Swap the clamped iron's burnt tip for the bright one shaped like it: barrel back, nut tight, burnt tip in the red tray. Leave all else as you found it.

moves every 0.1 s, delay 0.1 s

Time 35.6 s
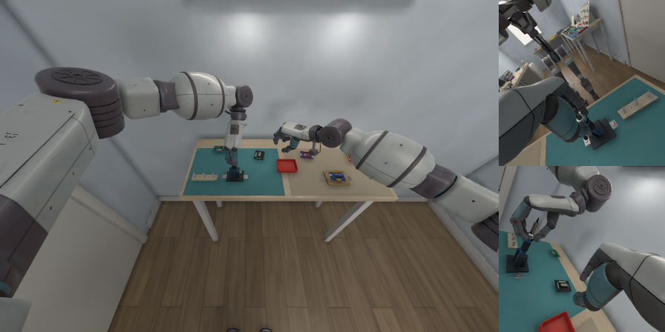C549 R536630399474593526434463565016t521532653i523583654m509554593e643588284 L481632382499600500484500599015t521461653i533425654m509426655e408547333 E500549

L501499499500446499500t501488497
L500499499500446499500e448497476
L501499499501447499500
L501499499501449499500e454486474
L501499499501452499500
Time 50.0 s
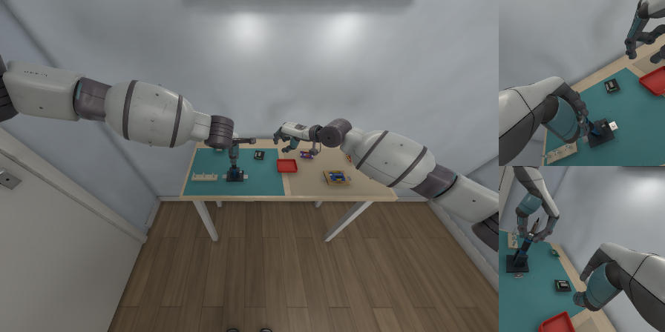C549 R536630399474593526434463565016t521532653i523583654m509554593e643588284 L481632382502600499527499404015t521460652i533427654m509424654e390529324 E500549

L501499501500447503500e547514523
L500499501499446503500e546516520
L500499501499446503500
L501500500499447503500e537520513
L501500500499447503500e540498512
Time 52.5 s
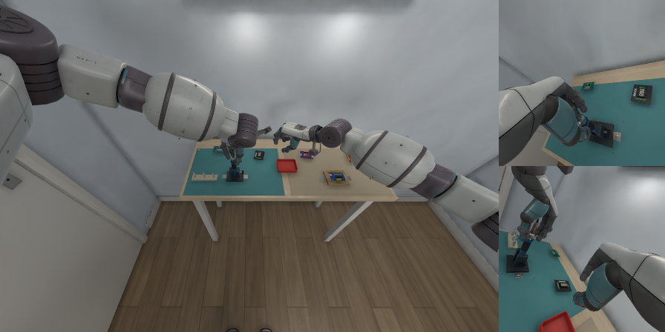C549 R536630399473593526434463565016t521532653i523583654m509554593e643588284 L481632383499600500543500410033t522469653i534415655m509416655e395520326 E500549

L500499500500555498500e458487475
L500499500500553498500e469486479
L500501499499549498500e483480485
L500500500499536497500
L500498502500521497500e504481497
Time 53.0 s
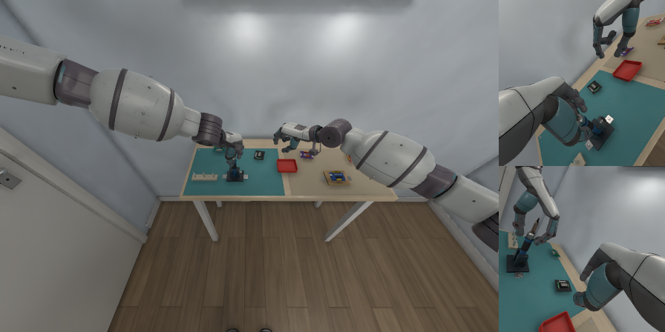C549 R536630399474593527434463565016t521532653i523583654m509554593e643587284 L481632382498600500450499413033t522469653i534415655m509416655e384511317 E500549

L500501501500512498500
L500499501500509499500
L499500500499508500500
L500500500499509500500
L500500500500509500500e515486503
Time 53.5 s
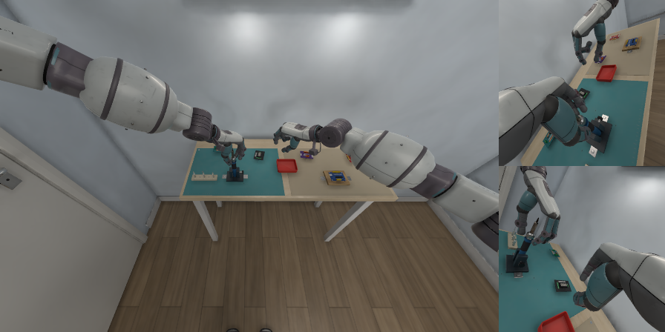C549 R536630399474593526434463565016t521532653i523583654m509554593e643588284 L481632382500600500432500427033t522469653i534415655m509416655e391502318 E500549

L500500500500509500500e508491501
L499501500499509500500e504497501
L499500500499509500500e502500501
L500500501500509500500
L501499501501510499500e483518497
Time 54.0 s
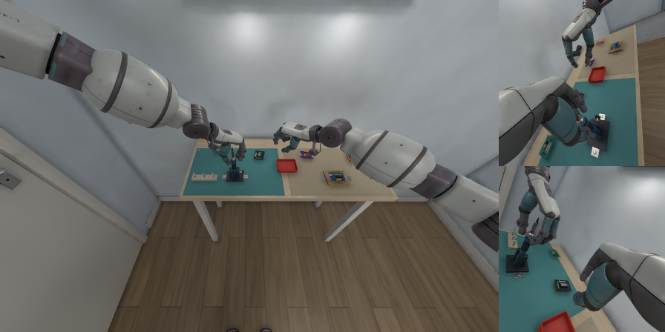C549 R536630399474593527434463565016t521532653i523583654m509554593e643588284 L481632382499600500420499440033t522469653i534415655m509416655e392502319 E500549

L501501499500513499500
L500500499500517500500
L497500501500520500500
L498499501500521499500
L500500500500521499500e490537498
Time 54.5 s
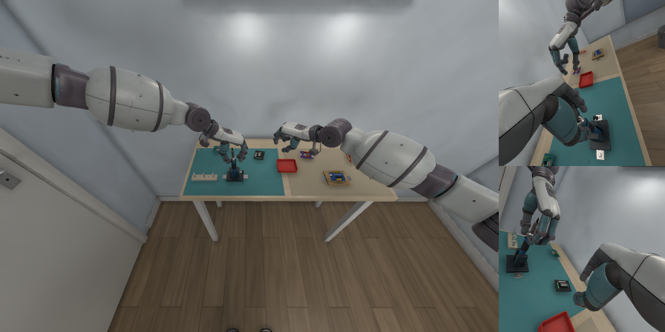C549 R536630399474593527434463565016t521532653i523583654m509554593e643588284 L481632382499600500408499462033t522469653i534415655m509416655e378522316 E500549

L501500500500525499500
L501500501500532500500e509533508
L499501501500538500500
L500500502500545500500
L500502501499551500500e541522525
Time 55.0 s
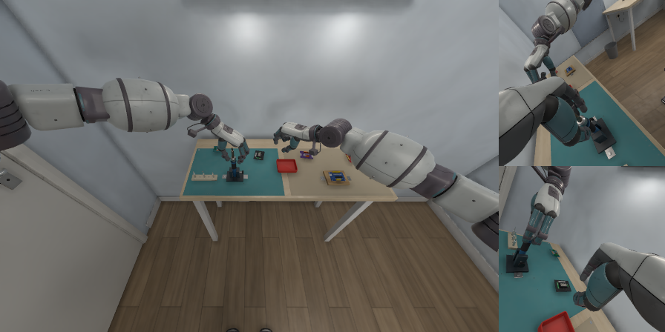C549 R536630399474593527434463565016t521532653i523583654m509554593e643588284 L481632383500600501403500524033t522469653i534415655m509416655e381545320 E500549

L501501501499555500500
L501501501500556501500e555505527
L501501501500555502500e557496525
L501499501500555502500e556487522
L500501500500556502500e549486517
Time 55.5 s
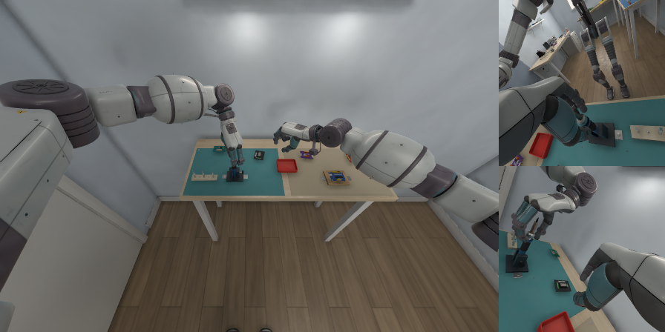C549 R536630399474593526434463565016t521532653i523583654m509554593e643588284 L481632382502600500469501595033t522469653i534415655m509416655e407547333 E500549

L500499501501556502500
L500500501501555502500e532486508
L500500501502555502500
L500499501502539502500e514484503
L500500500501517502500
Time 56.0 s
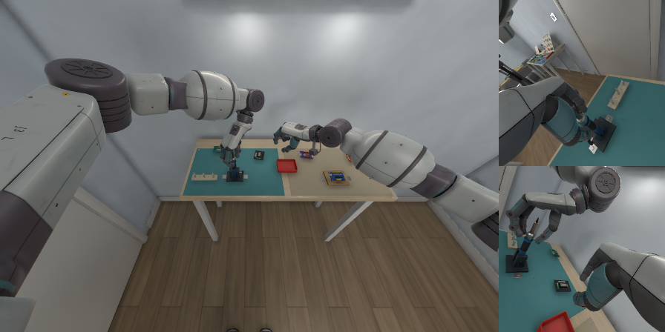C549 R536630399474593526434463565016t521532653i523583654m509554593e642588284 L481632382502600499565500576033t522469653i534415655m509416655e421541337 E500549

hold
hold
hold
hold
Lt500498500i500503500m500503500
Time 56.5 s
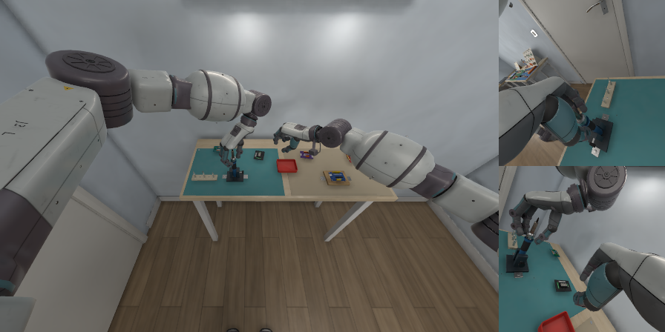C549 R536631399474593526434463565016t521532653i523583654m509554593e643588284 L481632382500600500570500571033t522469653i534415655m509416655e422540337 E500549

Lt500495500i500506500m500505500
Lm500505500
Lt500496500i500506500m500505500
Lt500497500i500506500m500505500
Lt499497500i500506500m500505500
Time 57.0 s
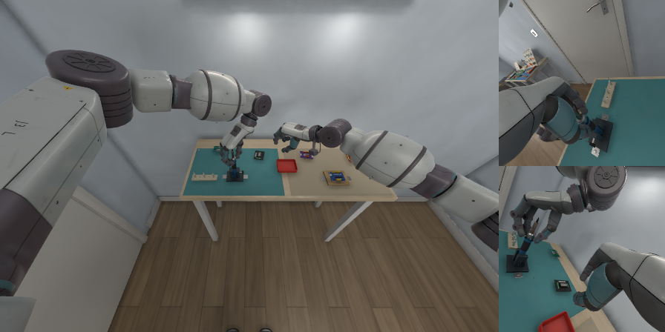C549 R536630399474593526434463565016t521532653i523583654m509554593e643588284 L481632382500600500570500571021t522464653i534423655m509422655e422540337 E500549

Lt499496500i500501500m500505500
Lt500496500m500501499
Lt500497499i499504499m500502499
Lt501493498i499507498m500504498
L500500500500493500500t501492498i499507498m500505498
L500500500500473500500t501492498i499507498m500505498
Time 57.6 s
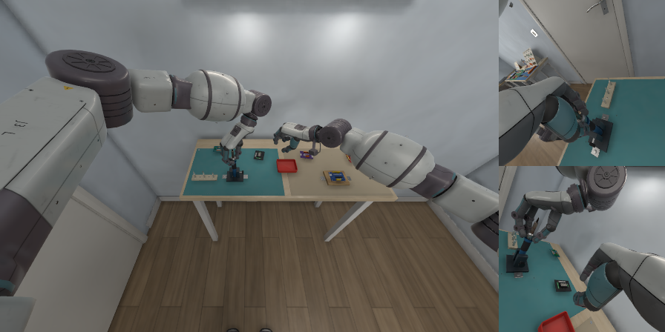C549 R536630399474593526434463565016t521532653i523583654m509554593e643588284 L481632382500600500569500572015t522461653i534426655m509425655e422540337 E500549

L500500501500455500500e487513497
L500500501500448500500t501491498m500505498
L500500500500447500500t502490497i498507498m500505498e471510492
L500500500500446500500t502489497m499506498
L500500500500446500500e456504485
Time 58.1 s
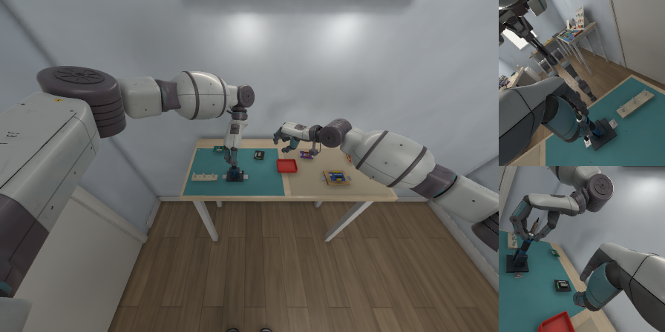C549 R536630399474593526434463565016t521532653i523583654m509554593e643588284 L481632382499600500491500600014t521461653i534426655m509426655e409546333 E500549

L500500499500446499500
L501500499501446499500e447497477
L501500499501447499500e449492475
L501499499501448499500e453488474
L501500499501451499500e459484475
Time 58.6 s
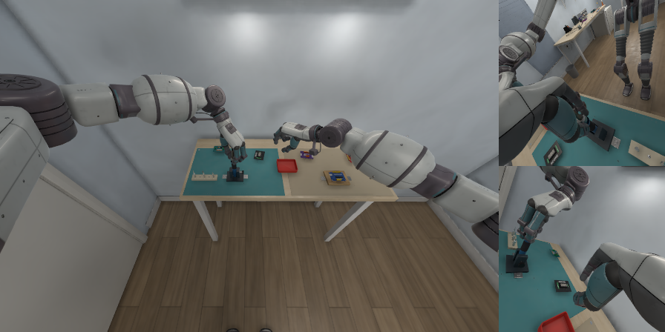C549 R536630399474593526434463565016t521532653i523583654m509554593e643588284 L481632383498600500411498545014t521461653i534427655m508427654e384543322 E500549

L502500499501454499500e468476479
L502500499501461498500
L502499498501469498500e490470491
L502500498501474500500
L503501499500475501500e515451503
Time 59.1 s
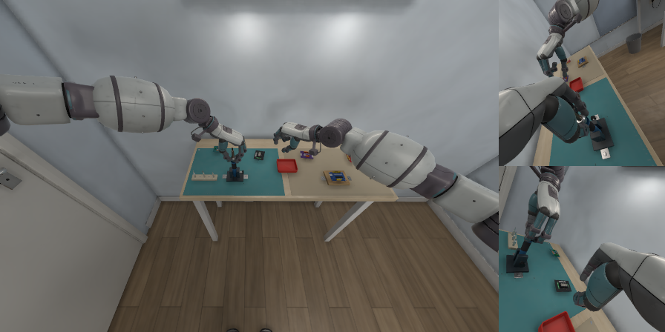C549 R536630399474593526434463565016t521532653i523583654m509554593e643588284 L481631383500600500404500473014t520462653i533428655m508427654e376527315 E500549

L503501498500479500500
L502500498501486500500
L502501498501491500500e525463506
L502501498500492500500
L501501498500492501500t505486497i500503499e529469506
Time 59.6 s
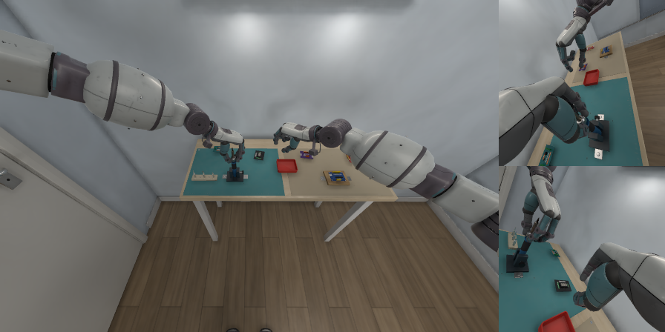C549 R536630399474593526434463565016t521532653i523583654m509554593e643588284 L481631383500600500416500446014t519463653i533429654m508427654e388506318 E500549

L501501498500492501500e517482503
L502501498500492501500
L502501498500492500500
L502501498500491500500
L501501498500491500500
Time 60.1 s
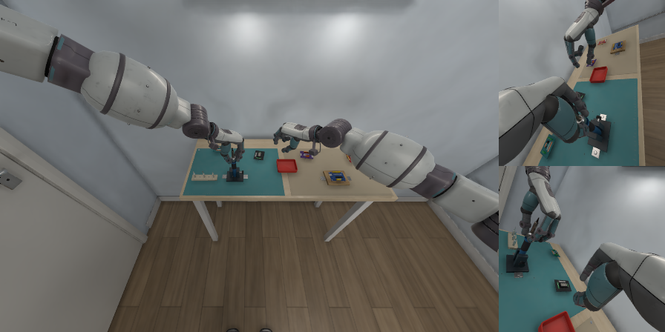C549 R536630399474593526434463565016t521532653i523583654m509554593e643588284 L481632383500600500426500433014t519462653i534428654m508427655e386507317 E500549

L502500499500492500500
L502500499501492500500
L503500499501487501500
L502501499500475501500e488528499
L502500499500465500500
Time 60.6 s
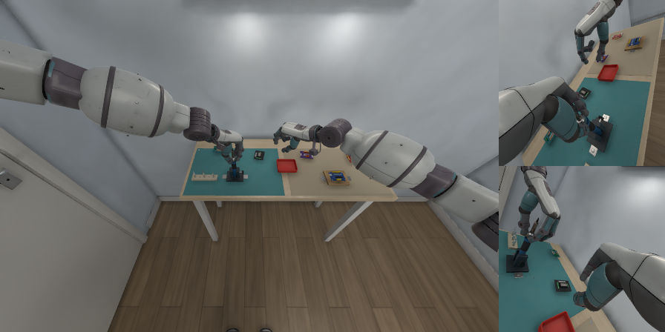C549 R536630399474593526434463565016t521532653i523583654m509554593e643588284 L481632383500600499443499418014t520462653i534428655m508426655e379519316 E500549

L502500499501457501500t505487496i499505498e508524510
L502500500501451501500e523516518
L503500500501448502500e536512524
L503500500500447502500e543511526
L502499501500447502500
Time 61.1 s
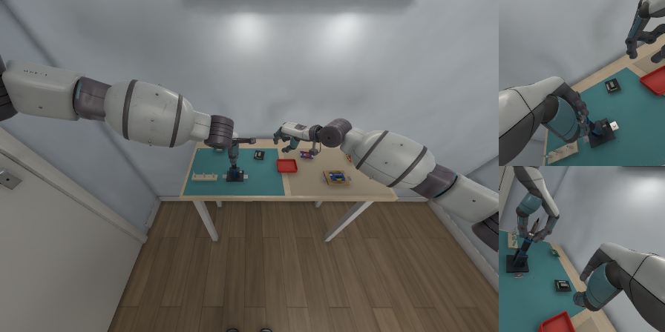C549 R536630399474593526434463565016t521532653i523583654m509554593e643588284 L481632383501600500527499404014t521461653i534427655m508426655e390528325 E500549

L502499501500447502500e547515523
L502500501500446503500
L502500501500446503500e542520517
L502500501499447502500e539518514
L501500501499447502500e538498511
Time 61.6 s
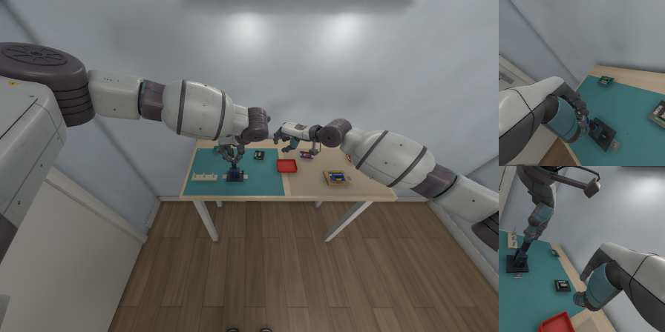C549 R536630399474593526434463565016t521532653i523583654m509554593e643588284 L481632382501600501592499462014t521461653i534427654m508426655e407536333 E500549

L501500501499461502500e533486508
L501499501499482502500
hold
L500500501500500500500
Lt503489497i498507498m500506497
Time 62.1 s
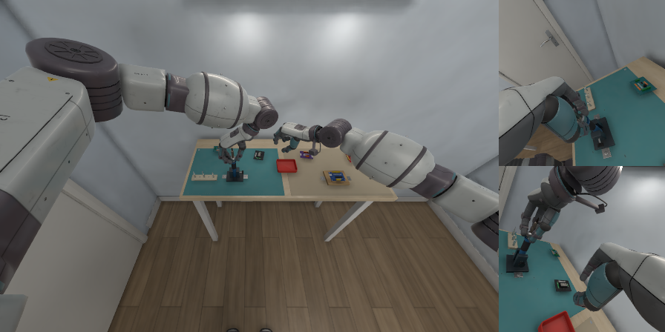C549 R536630399474593526434463565016t521532653i523583654m509554593e643588284 L481632382500600500599500517014t522460653i534426655m508426655e419535336 E500549

Lt502495499i499503499m500503499
Lt501500500i501500500m500500501
L500500501500501500500t500501500i500499500m500499500
L500500501500502500500
L500500500500503500500t500501500i500499500m500499499
L500500500500504500500t500501500i500498500m500498500
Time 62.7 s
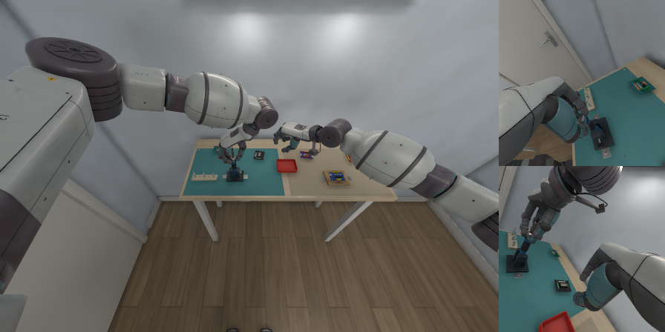C549 R536630399474593526434463565016t521532653i523583654m509554593e643588284 L481632383500600500599500515017t521462653i534425655m508424655e419535336 E500549

L500500500500506500500t500506500i500494500m500494500
L500500500500510500500t500508500i499491499m500490499
L500500500500523499500t500506500m501493499e491486497
L500500500500541499500t500502500i500496500m501497500
L500499499500552499500e473476490
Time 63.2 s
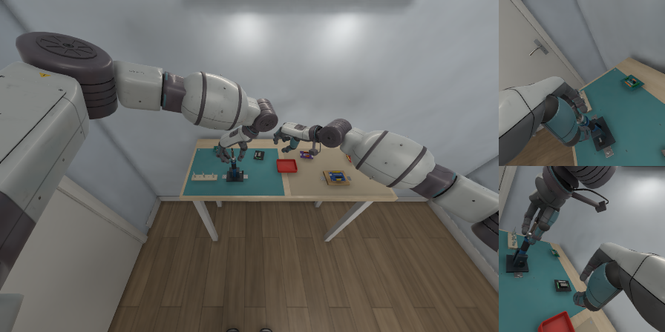C549 R536630399474593526434463565016t521532653i523583654m509554593e642588284 L481632383500600500599500486034t521469653i534416654m509415654e414529334 E500549

L500499498500555499500
L500499499501555499500e462481484
L500501499501555498500e456483480
L500500499500556498500e455484477
L500499499500556498500
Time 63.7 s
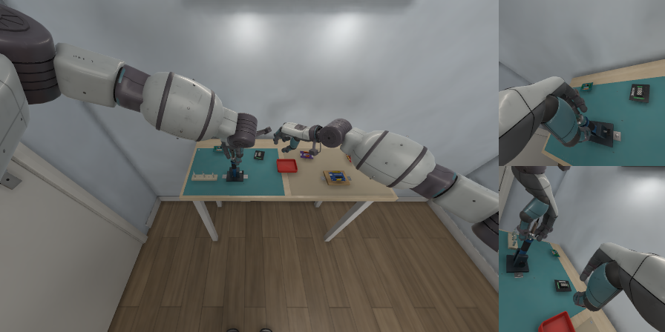C549 R536630399473593526434463565016t521532653i523583654m509554593e643588284 L481632382499600500539500408034t521469653i534415655m509415655e395519326 E500549

L500499499500554498500e460490476
L499500499500552498500
L500499500500543497500e485481486
L500500501500526497500
L501499501499515498500
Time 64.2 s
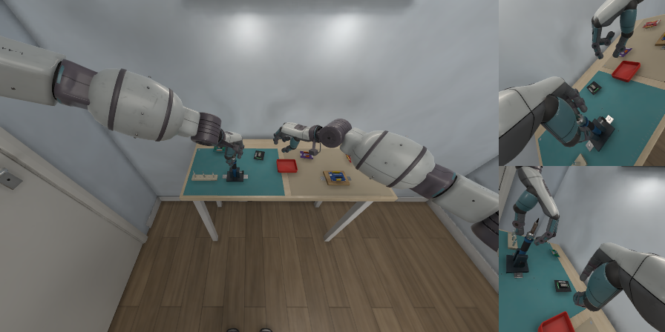C549 R536631399474593526434463565016t521532653i523583654m509554593e643588284 L481632382499600500456500410034t521469653i534415655m509415655e384513318 E500549

L500501500499510499500
L500499501500509500500
L499500500500510500500
L500500500500510499500
L500500500499510499500
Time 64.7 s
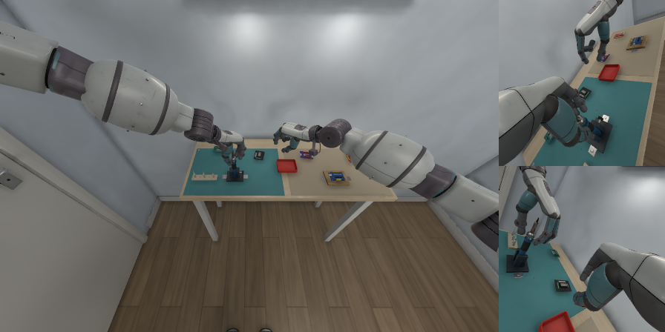C549 R536631399474593526434463565016t521532653i523583654m509554593e643588284 L481632383500600500435500424034t521469653i534415655m509415655e388505318 E500549

L500501499499510500500e516484503
L500500500500510500500e511490502
L499501500499509500500e507496502
L499498501500509500500e500500500
L500500500500509500500
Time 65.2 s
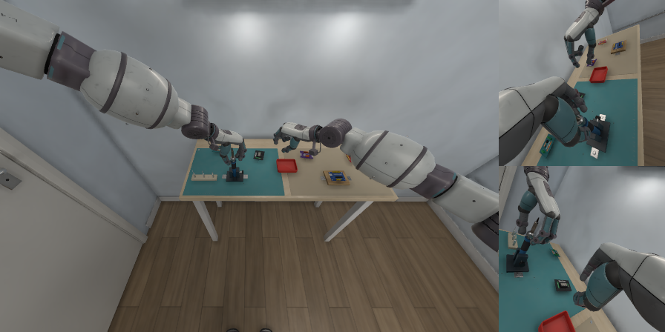C549 R536630399474593527434463565016t521532653i523583654m509554593e643588284 L481631383500600500422500437034t521469653i534415655m509415655e392500319 E500549

L501501500500510500500e485517498
L501500500500510500500
L500500499500509500500
L499501500500509499500
L499499500500509499500
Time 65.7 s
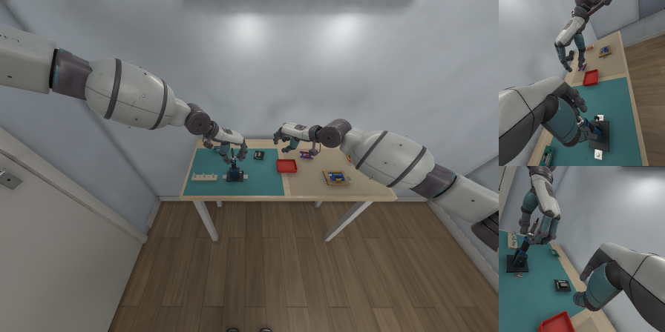C549 R536631399474593526434463565016t521532653i523583654m509554593e643588284 L481632383499600500413499452034t521469653i534415655m509415655e382515317 E500549

L499500500500509500500
L500499501500510500500
L501500500500510499500
L500501500500509499500
L499500500500509500500
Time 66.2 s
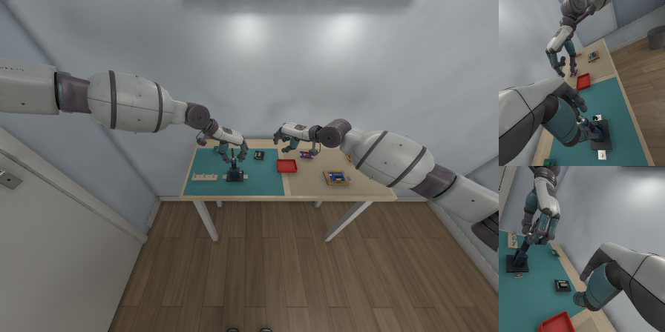C549 R536631399474593526434463565016t521532653i523583654m509554593e642588284 L481632383500600500405500468034t521469653i534415655m509415655e375528315 E500549

L500500500500515500500
L500500501500526500500e503531505
L500501500499534500500e512530510
L500500501499541500500
L501499502500548499500e534521522
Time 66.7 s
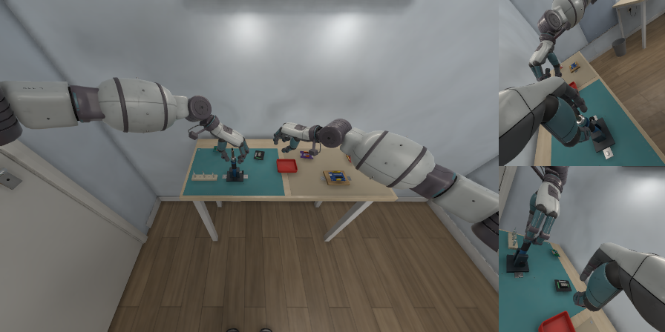C549 R536630399474593526434463565016t521532653i523583654m509554593e643588284 L481632382500600500401500513034t521469653i534415655m509415655e380542319 E500549

L501502500499553500500
L501501501499555501500e553508528
L501499502500556501500
L501499501500556501500e555497522
L501501500500555502500
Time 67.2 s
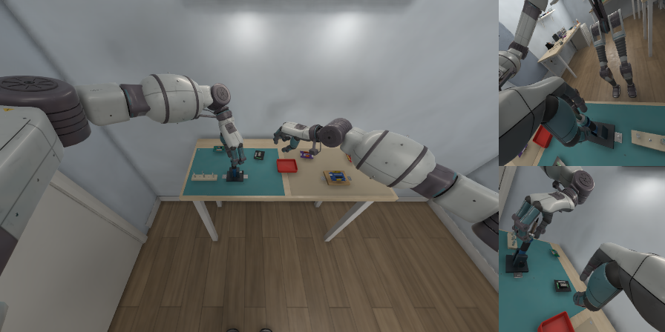C549 R536630399474593526434463565016t521532653i523583654m509554593e643588284 L481631382502600500458500591034t521469653i534415655m509415655e404547331 E500549

L501499501500555502500e545490514
L500501500500555502500e537487511
L500499501501556502500
L500499500501543502500e518486504
L500500500501521502500
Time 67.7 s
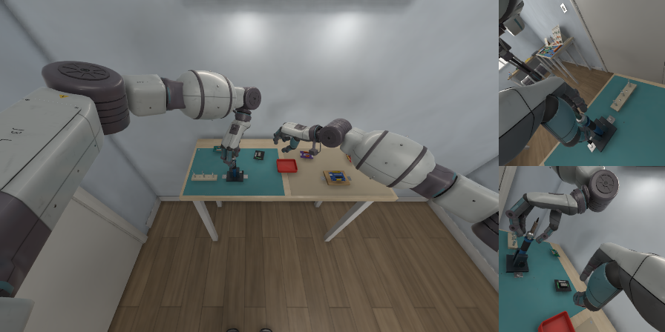C549 R536630399474593526434463565016t521532653i523583654m509554593e642588284 L481632382502600499555500583034t521469653i534415655m509415655e420542336 E500549

hold
hold
hold
hold
Lt500499501i500502500m500502500
